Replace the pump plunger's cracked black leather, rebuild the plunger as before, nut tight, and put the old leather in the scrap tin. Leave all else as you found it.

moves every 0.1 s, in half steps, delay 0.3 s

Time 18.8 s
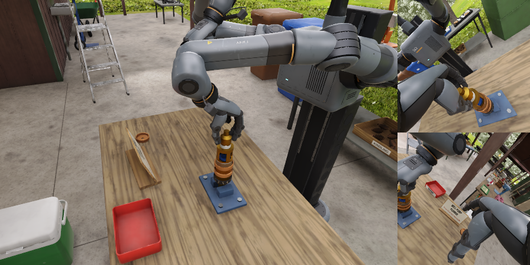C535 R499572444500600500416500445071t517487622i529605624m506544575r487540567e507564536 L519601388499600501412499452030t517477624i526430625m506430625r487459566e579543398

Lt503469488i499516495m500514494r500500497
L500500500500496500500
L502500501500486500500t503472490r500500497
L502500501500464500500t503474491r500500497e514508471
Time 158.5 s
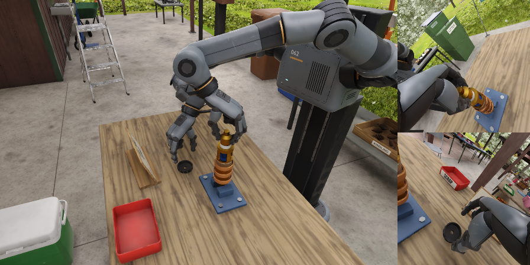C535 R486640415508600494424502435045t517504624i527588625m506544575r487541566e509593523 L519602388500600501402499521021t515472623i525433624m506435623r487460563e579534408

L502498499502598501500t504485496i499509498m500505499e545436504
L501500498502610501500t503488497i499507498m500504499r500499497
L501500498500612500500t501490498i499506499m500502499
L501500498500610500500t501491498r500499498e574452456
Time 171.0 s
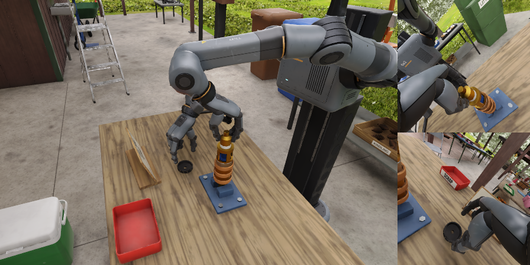C535 R486643415508600494424502435045t517504624i527588625m506544575r487541566e509594523 L519602389500600503404501473018t512471622i525432625m506442622r486457556e577542403

R502536499t500502500i499495500 L503498490496470501500t500503499i500496499m500494500
R501518498t500502500i499495500 L503498490496442499500t503511500i501491499m500484501r500501504e514514462
R501506498i499495500 L503498490498416499500t505514501m500479502r500503506e532514434
Rt500502500i499495500 L503492490498428499500t505510501i500495500m500486502r500502507e534506441
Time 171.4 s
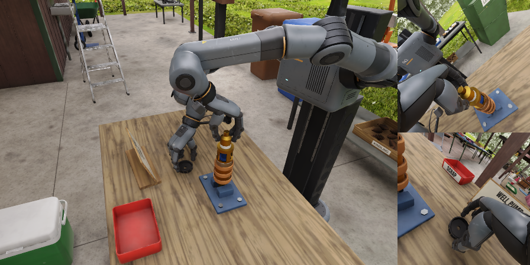C535 R486653415508600494424502435039t517507624i527581625m506544575r487541566e510598522 L519602389500600502407500463023t511474622i526429625m506438622r486457556e578542401

R502502501500500500500t500502500i499495500 L502482494498460499500t503504501m500495501r500501506e525498467
Rt500500499i500498500 L500466500498476501500t501499500m500501500r500500504e516490479
R498502506t501504500i500495499m500500499r500500499 L497454503498476499500r500500503e519490484
Rt500508500i499491499m500500497r500500497 L505456503500478500500m500501500e527486478
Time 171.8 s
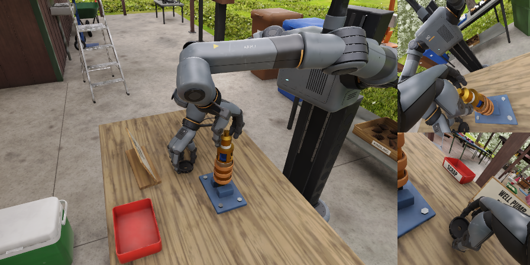C535 R487653414507600493424501435036t517508624i526578625m506544575r487541566e510598522 L519600387500600502433501426048t516486623i526422625m506420624r487460564e583544391

Rt500510500i499491498 L519464507500482500500e537480469
R501500498t500512499i499489498m500500497r500500497 L539466517500484500500e560476452
Rt501511499m500500497r500500497 L558464530500486500500e580468447
Rm500500497 L574462542500488500500e593472446
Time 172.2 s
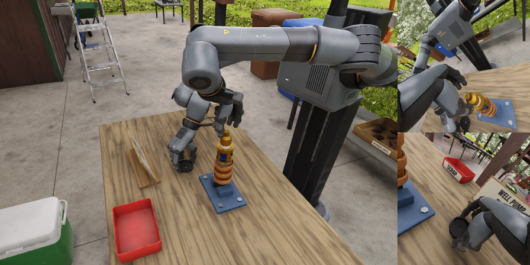C535 R486654415507599493424501435034t516510624i526576625m506544572r487541564e510598523 L521591389500600501445501417046t516484623i526422625m506422624r487460567e588541386

R502500501t502510500i499489499m500500497r500500497 L582462549500488500500
Rm500500497 L585464547500488500500
Rm500500497r500501497 L579466544502490499500
L561474535502492499500
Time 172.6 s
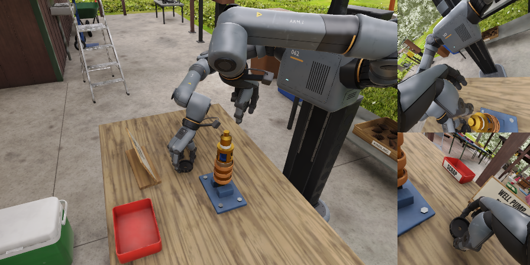C535 R486654415507599493424501435032t516511623i526576625m506544569r487541561e510598523 L533585396499600500452500412046t516484623i526422625m506422624r487460567e602536377

Rt502510499m500500497r500501498 L539484523e540486496
L520494511501498498500
L505498503
Rm500501499r500501499
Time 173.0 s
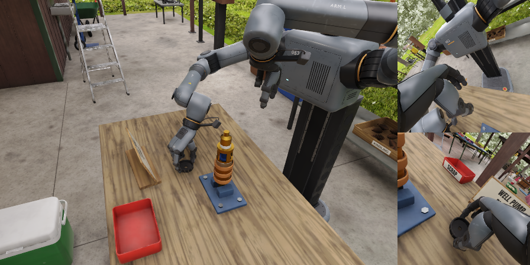C535 R487653415507600493424501435032t516511624i526575625m506544566r487541558e510598523 L548578404499600500458500409046t516484623i526422625m506422624r487460567e619532372

hold
hold
hold
hold
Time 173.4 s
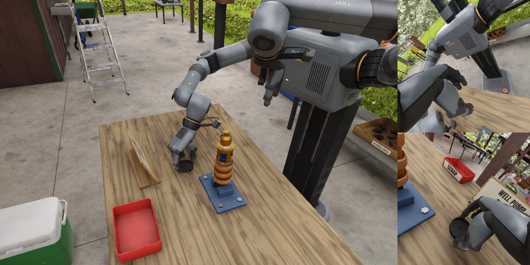C535 R487653415507599493424501435033t516510623i526575625m506545564r486543557e510598523 L550578405500600500459500409046t516484623i526422625m506422624r487460567e622531372

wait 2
R500486500
R500470500
R498448499500502500500
R498436499500506500500
R491436502500518500500e494480492
R486446505500530500500
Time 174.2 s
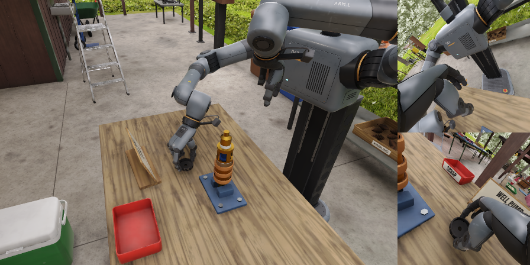C535 R486649415507600493424501435033t516511623i526575625m506545564r486543556e509596523 L549578405500600501459500409046t516484623i526422625m506422624r487460567e622531372

R482458504500536500500
R481468503500536500500
R480476505500536500500
R482478506500538500500
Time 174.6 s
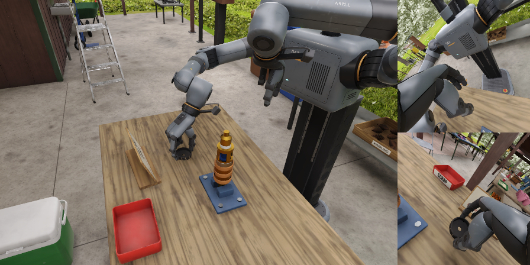C535 R484637415506599492415501448033t516511623i526575625m506545564r486543556e508591521 L550578405500600500459500409046t516484623i526422625m506422624r487460567e622531372

R482478504500538500500
R482478506502538501500
R482478504502536501500t503511500
R482478506500536500500
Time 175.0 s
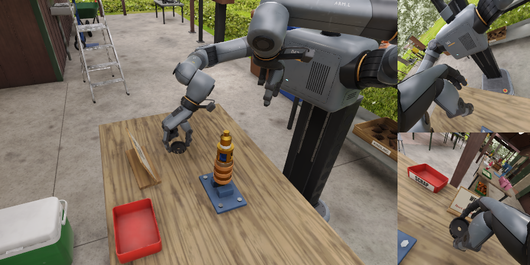C535 R480631416504599490403501474033t516511623i526575625m506545564r486543556e508588516 L549578405500600500459500409046t516484623i526422625m506422624r487460567e622531372

R480478505500538500500
R480478505500538500500
R482480504500536500500
R482480504502536501500e502464469
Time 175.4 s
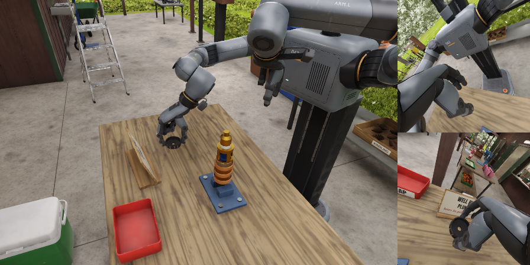C535 R476627417501599489400501501033t517511624i526575625m506545564r486543556e508585510 L550578405500600500459500409046t516484623i526422625m506422624r487460567e622531372

R482478504502538501500e502454468
R482476504500538500500e504456468
R482478506500536500500e507462467
R480478505502536501500e510464463 L500500500
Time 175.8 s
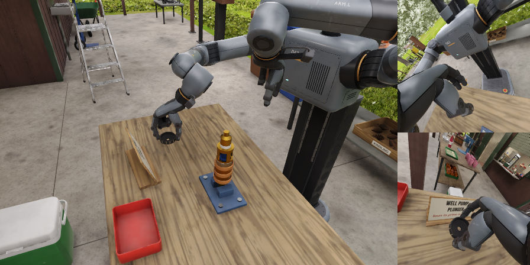C535 R471622418498599490404501529033t517511624i526575625m506545564r486543556e508579504 L549578405500600500459500409046t516484623i526422625m506422624r487460567e622530372

R481478503500538500500e512466462 Le500500500
R481478503500538500500t500511499i499490498
R482480506500536500500
R482480506500534500500
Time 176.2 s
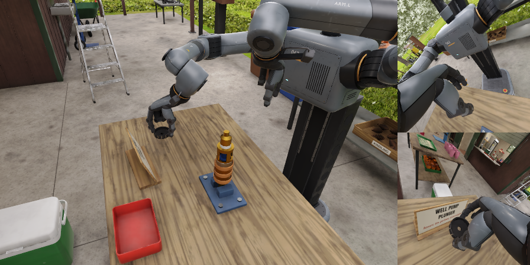C535 R467617419496599491416501554033t517511624i526575625m506545564r486543556e510571496 L549578405500600500459500409046t516484623i526422625m506422624r487460567e622531372

R486484505500526500500e515480469
R493490502502518501500e514480477
R498494501
R498498499499502502500
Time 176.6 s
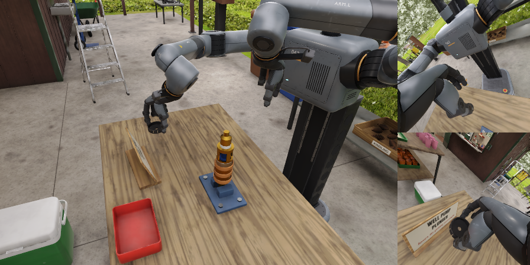C535 R463613420493599492433502574033t516511624i526575625m506545564r486543556e514567488 L549578405500600500459500409046t516484623i526422625m506422624r487460567e622531372

R500500500t503510499
R500500500500500500500
hold
hold
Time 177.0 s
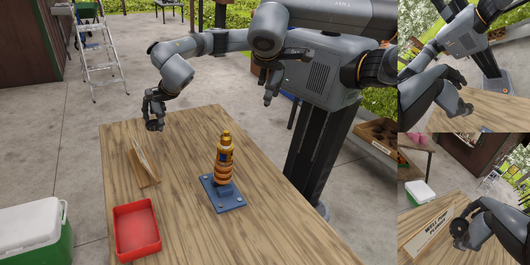C535 R462612420492599492438501578033t516511624i526575625m506545564r486543556e514566487 L550578404500600500459500409046t516484623i526422625m506422624r487460567e622531372

hold
hold
B503500503
B513500513
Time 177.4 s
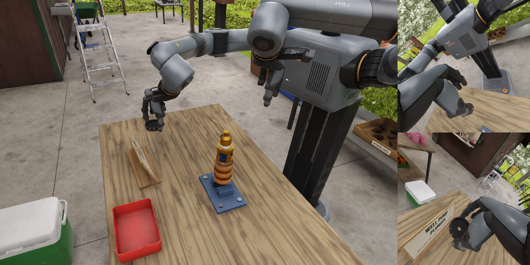C535 R462612420492599493438501578033t517511623i526575625m506545564r486543556e515566487 L550578404500600501459500409046t516484623i526422625m506422624r487460567e622531372

B527501528
L496504493502498501500 B540502543
R495508488 B549502551
R499506489 B553503554
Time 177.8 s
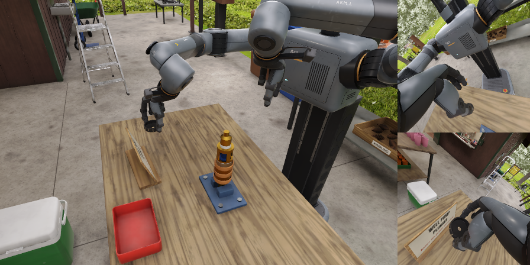C535 R461611413492599492435501576033t517511623i526575625m506545564r486543556e510566480 L549577400500600500462500408046t516484623i526422625m506422624r487460567e621531369

B553503554
B548502549
B540502538
B528501527
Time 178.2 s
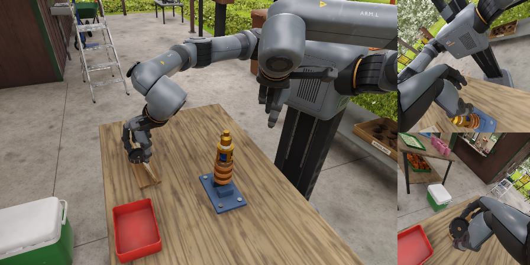C535 R457613372494599491424501564033t517511623i526575625m506545564r486543556e496566447 L546578373500600501478501402046t516484623i526422625m506422624r487460567e624531356

B514501514
R502494509t500511500
hold
L502496509
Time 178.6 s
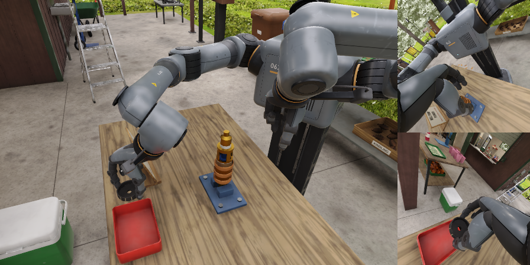C535 R458613349495600491418501558033t517510623i526575625m506545564r486543556e490566428 L546579358499600501487501401046t516484623i526422625m506422624r487460567e625531348

hold
hold
hold
Rt503510499
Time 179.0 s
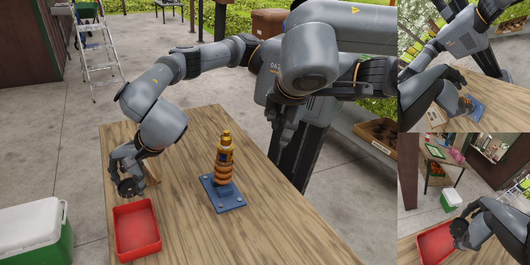C535 R458611352495599491418501558033t515511624i526575625m506545564r486543556e489566429 L546578361499600501486500401046t516484623i526422625m506422624r487460567e625531348

hold
hold
R501516498
R499534498
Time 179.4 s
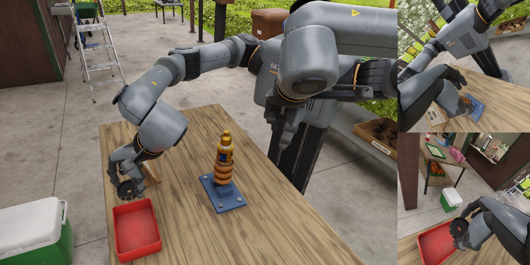C535 R458612351495599491418501558033t516511624i526575625m506545564r486543556e489566429 L546578360499600501486501401046t516484623i526422625m506422624r487460567e625531348

R498552499
R500564500
R500572500
R499572498
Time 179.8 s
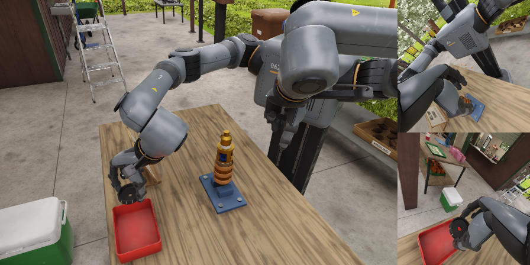C535 R458618351495599491418501558033t517510623i526575625m506545564r486543556e489569429 L546578360499600501486501401046t516484623i526422625m506422624r487460567e625531348

R501574498
R501572498
R500568500
R500564500
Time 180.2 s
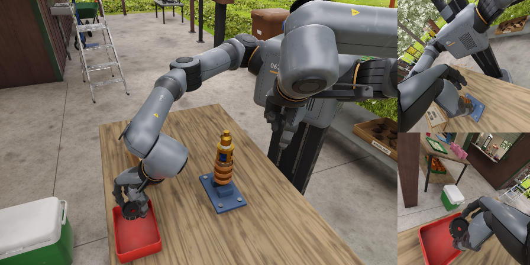C535 R458634351495599491418501558033t517510623i526575625m506545564r486543556e491576428 L546578360499600501487501401046t516484623i526422625m506422624r487460567e625531348

R500554500
R500544500
R500528500
R499516502t501508500i500493499
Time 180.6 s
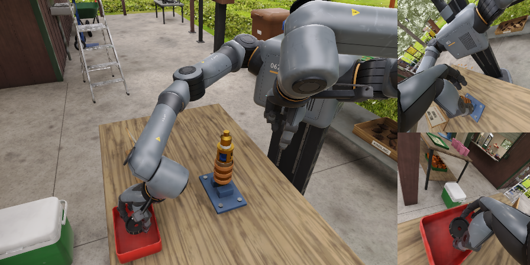C535 R458648351495599491418501558033t517510623i526575625m506545564r486543556e493582426 L546578360499600501487501401046t516484623i526422625m506422624r487460567e625531348

Rt500503500i500498500
Rt500499500i500501500
Rt500499500i500501500
R500500500t500498500i500502500
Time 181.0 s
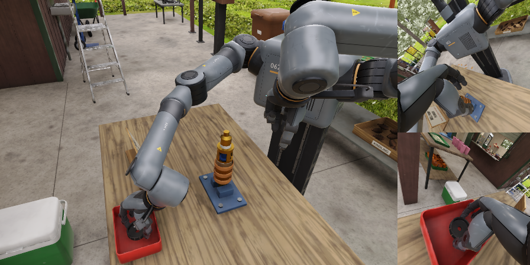C535 R457652351494599491418501558034t516510624i526575625m506545564r486543556e494584426 L546578360499600501487501401046t516484623i526422625m506422624r487460567e625531348

Rt500498500i500503500
Rt501495500i501508500m500500502r500499502
Rt501493500i502514500m500499505r500499505
Rt500495500i501514499m500500506r500498506
R500492500t500499500i501510499m500500506r500498506
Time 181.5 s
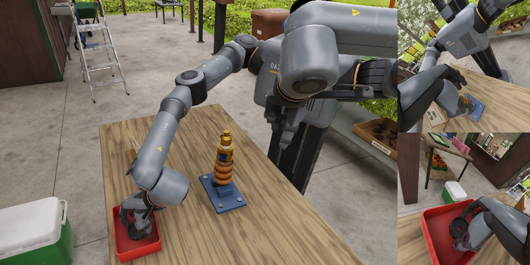C535 R458652351494599491418501558038t516507624i526577625m506545564r486543557e494584426 L546578360499600501487501401046t516484623i526422625m506422624r487460567e625531348

R500478500t500502500i500501500m500500506r500499505
R500458500t500503500i500497500m500499505r500500504
R500442500i500496501
R503434503
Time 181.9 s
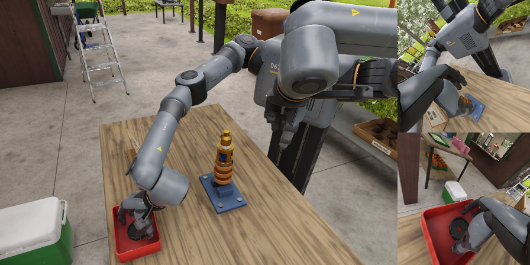C535 R458651351495599491418501558050t517502624i528592624m506544570r487540563e494583426 L546578360499600501486501401046t516484623i526422625m506422624r487460567e625531348

R506434510
R513434522i500499500e469478529
R521434537
R528436549e459466545
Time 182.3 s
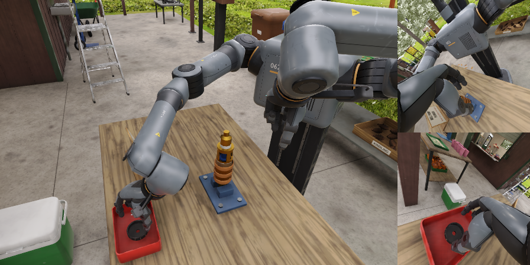C535 R458639351495599491418501558046t517504624i527589625m506543574r487540566e490577429 L546578360499600501486501401046t516484623i526422625m506422624r487460567e625531348

R534438552e467444547
R531450548e476444537
R522464535e487454526
R512482518e495474511
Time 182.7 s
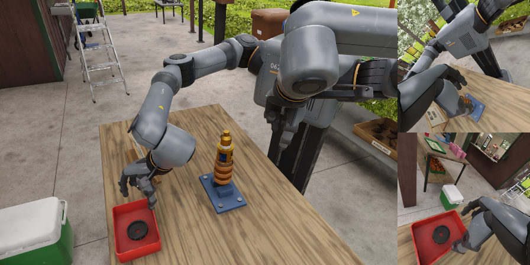C535 R462627357494599490418501558045t517504624i527588625m506543575r487541566e484572436 L546578360499600501487501401046t516484623i526422625m506422624r487460567e625531348

Re499492502
R500500500
hold
hold
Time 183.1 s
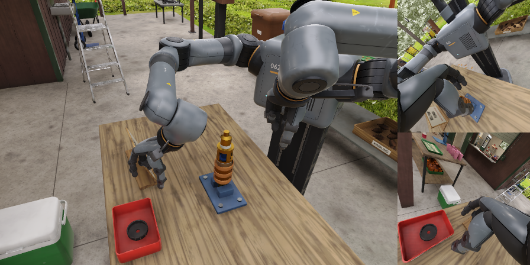C535 R467618365494599490418501558045t517504624i527588625m506543575r487541566e480563442 L546578360499600501486501401046t516484623i526422625m506422624r487460567e625531348

hold
hold
hold
hold
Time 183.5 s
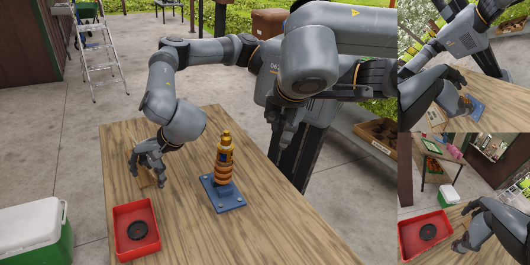C535 R467618365495599491418501558045t517504624i527588625m506543575r487541566e480563442 L546578360499600501486501401046t516484623i526422625m506422624r487460567e625531348

hold
hold
hold
hold
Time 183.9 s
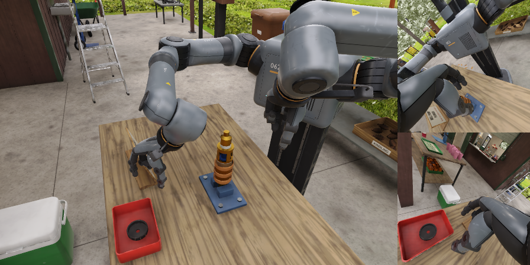C535 R467618365495599491418501558045t517504624i527588625m506543575r487541566e480563442 L546578360499600501487501401046t516484623i526422625m506422624r487460567e625531348

hold
hold
hold
hold
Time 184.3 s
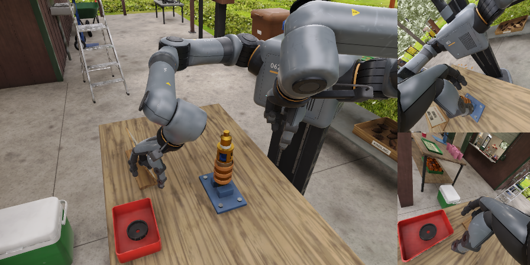C535 R467618365495599491418501558045t517504624i527588625m506543575r487541566e480563442 L546578360499600501487501401046t516484623i526422625m506422624r487460567e625531348

done
